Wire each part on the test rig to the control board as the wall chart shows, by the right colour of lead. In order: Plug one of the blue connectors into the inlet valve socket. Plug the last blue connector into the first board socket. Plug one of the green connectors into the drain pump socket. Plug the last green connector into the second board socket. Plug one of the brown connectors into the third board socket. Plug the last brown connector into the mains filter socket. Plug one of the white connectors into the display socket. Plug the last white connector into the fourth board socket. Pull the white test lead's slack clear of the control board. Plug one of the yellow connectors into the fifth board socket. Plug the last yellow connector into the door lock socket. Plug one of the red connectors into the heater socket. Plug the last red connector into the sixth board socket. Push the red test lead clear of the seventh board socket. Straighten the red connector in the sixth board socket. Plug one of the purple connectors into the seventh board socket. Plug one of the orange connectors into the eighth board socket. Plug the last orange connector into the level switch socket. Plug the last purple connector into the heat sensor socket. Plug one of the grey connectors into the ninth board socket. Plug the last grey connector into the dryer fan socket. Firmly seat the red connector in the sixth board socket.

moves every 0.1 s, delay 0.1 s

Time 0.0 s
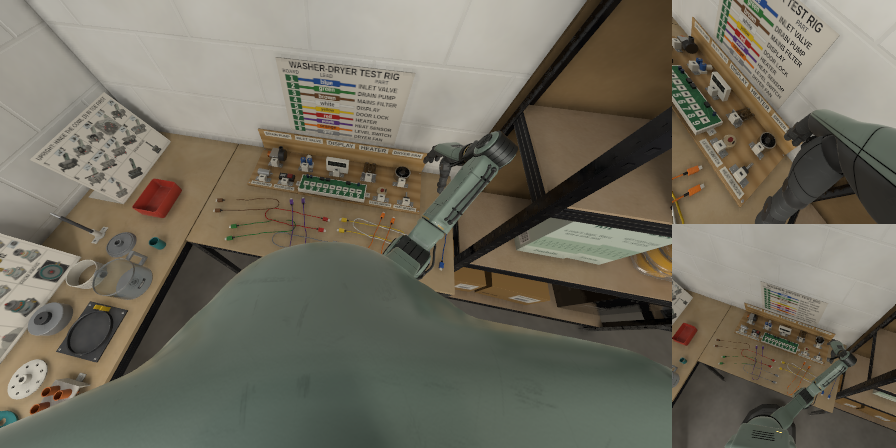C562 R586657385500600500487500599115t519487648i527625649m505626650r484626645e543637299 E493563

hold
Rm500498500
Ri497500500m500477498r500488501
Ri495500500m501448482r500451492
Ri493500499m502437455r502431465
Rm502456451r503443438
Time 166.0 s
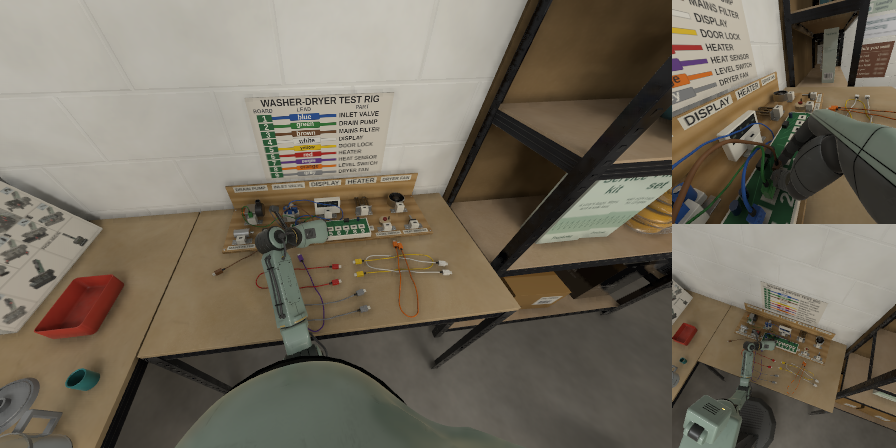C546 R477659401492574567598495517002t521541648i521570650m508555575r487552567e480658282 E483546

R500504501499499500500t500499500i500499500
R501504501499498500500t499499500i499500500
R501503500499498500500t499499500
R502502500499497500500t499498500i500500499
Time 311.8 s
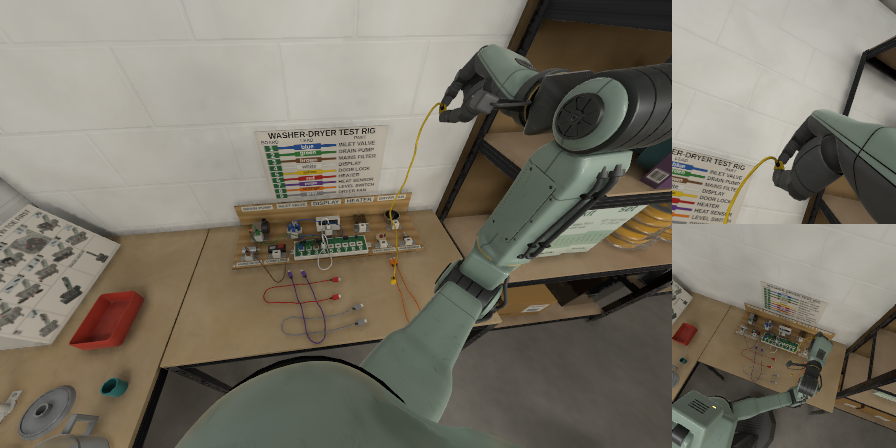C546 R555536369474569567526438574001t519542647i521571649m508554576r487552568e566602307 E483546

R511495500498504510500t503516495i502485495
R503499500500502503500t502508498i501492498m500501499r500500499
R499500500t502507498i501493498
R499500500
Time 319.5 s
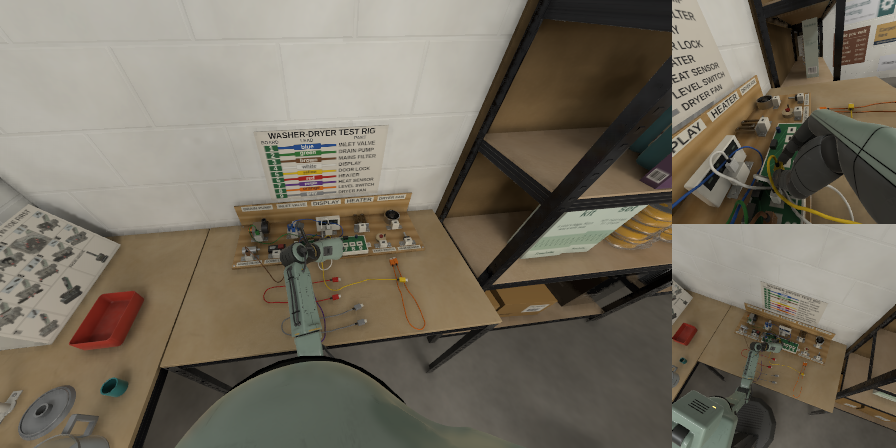C546 R493683403494570571600504503003t519541648i521571650m508555575r487552567e486661277 E483546

R500505500
R500505500
R500505499
R499505500t501512497i502487496m500500501r500500501
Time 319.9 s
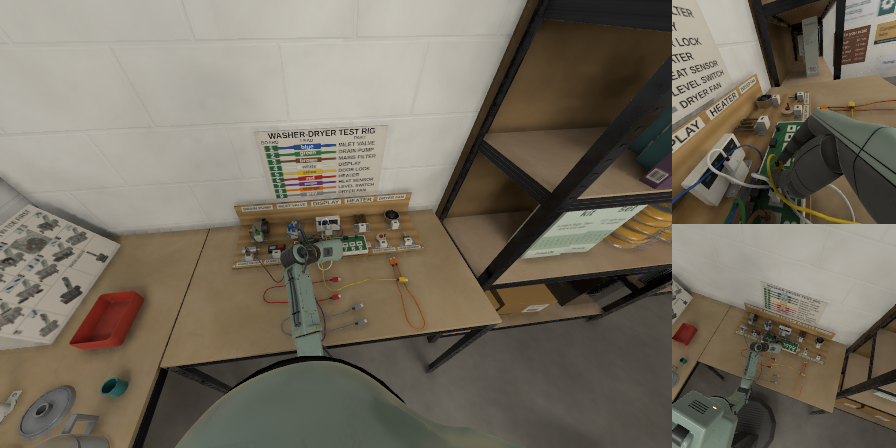C546 R493684403494570571600504503002t520542648i521571650m508555575r487552567e486661277 E483546

Rt500515496i503485495
R499504501t500517494i503482493
Rt500519493i503479492
Rt501521492i504477491
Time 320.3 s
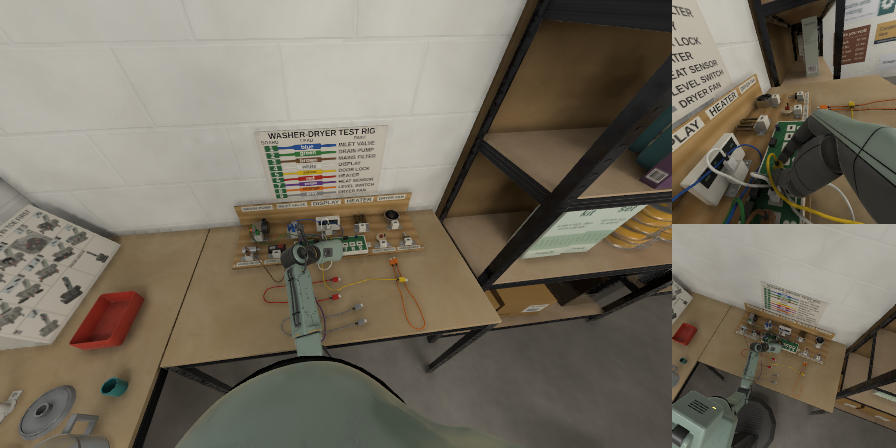C546 R493684403494570571600504503001t520543648i521571650m508555576r487552568e486661277 E483546

Rt501522492i505476491
hold
Ri501476490
hold
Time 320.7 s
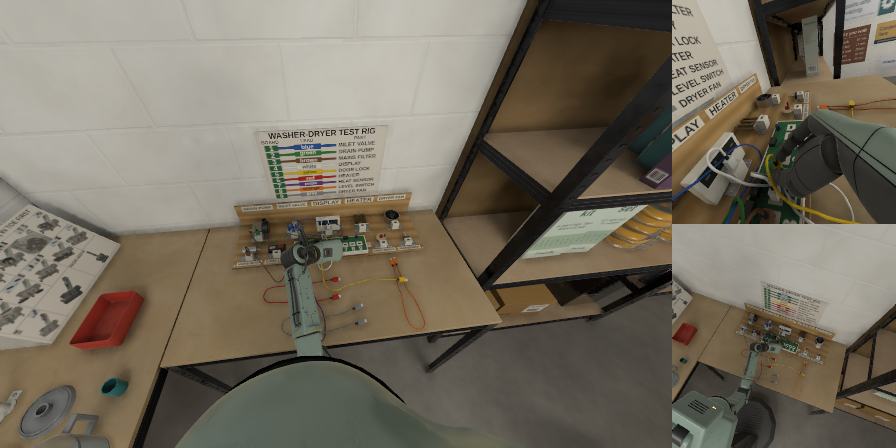C546 R493684403494570571600505503001t520543648i525571650m508555576r487552568e487661277 E483546

hold
hold
R499504500500501499500
R498505499501506499500
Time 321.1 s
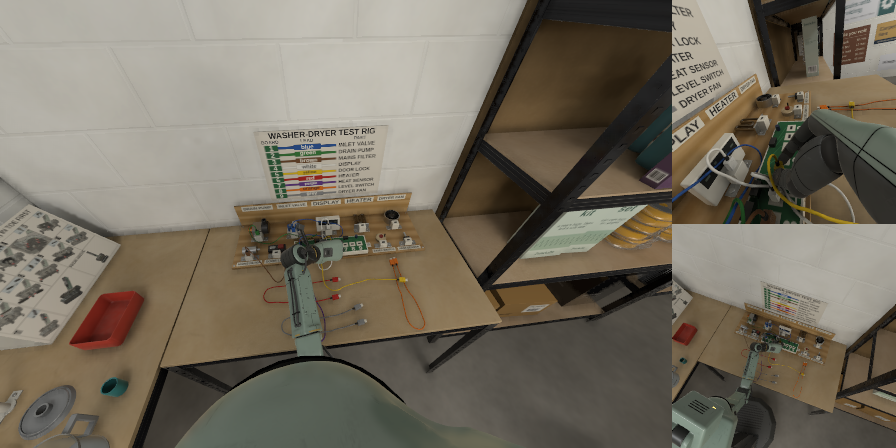C546 R493684403495570572600504503001t519543648i521571650m508555576r487552568e486661277 E483546

R497505499503509498500
R497506500
R498507501500500499500
R500509501499496500500
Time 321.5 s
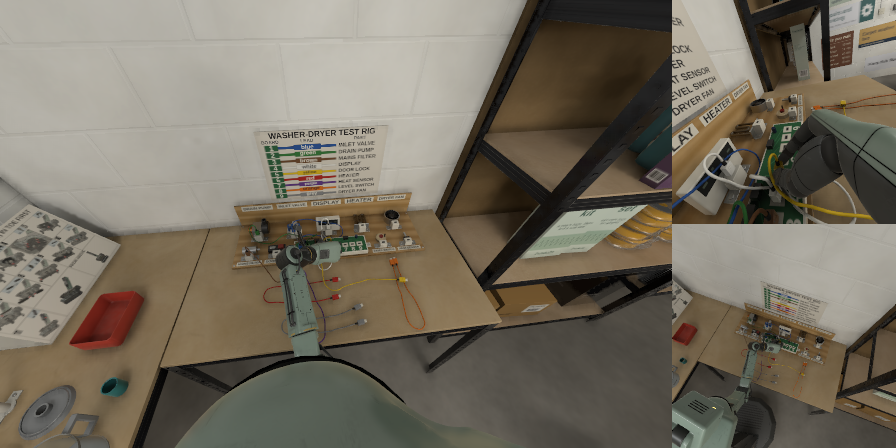C545 R492684403502567574600502496001t520543648i521572650m508555576r487552568e485661278 E483546

R500511501499495500500
R500513501499495500500
R500513501499496500500
R499513502
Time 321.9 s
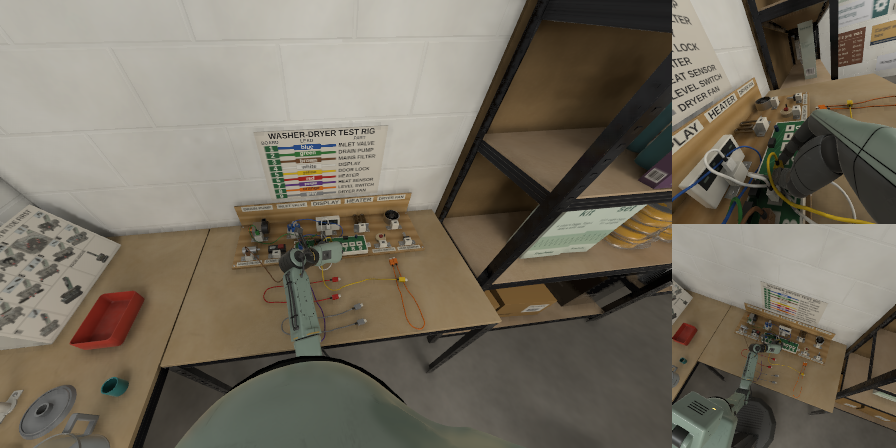C545 R493685404496566575600503503001t521543648i521571650m508555576r487552568e486662276 E483546

R499514502
Rt502523491
R499510501
R499506501
